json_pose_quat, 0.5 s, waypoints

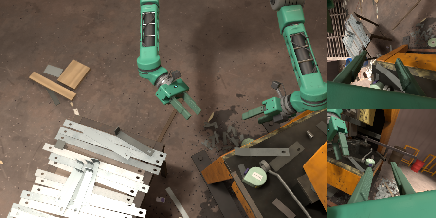R 463 -87 754, 78 62 -9, 56 -63 54, 48. L 451 123 678, -5 -65 -76, -8 76 -65, 76. Base. Camera 994 -143 1895, -44 -4 -90, 1 100 -5
{"right": {"position": [0.463, -0.087, 0.754], "rotation": [0.035, -0.599, -0.429, -0.675], "gripper": 0.048}, "left": {"position": [0.451, 0.123, 0.678], "rotation": [0.036, 0.031, -0.937, 0.346], "gripper": 0.076}, "base": [0.000, 0.000, 0.000]}

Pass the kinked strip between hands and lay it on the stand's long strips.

{"right": {"position": [0.477, -0.071, 0.732], "rotation": [0.197, -0.618, -0.583, -0.489]}, "left": {"position": [0.493, 0.144, 0.635], "rotation": [0.190, 0.441, -0.818, 0.317]}}
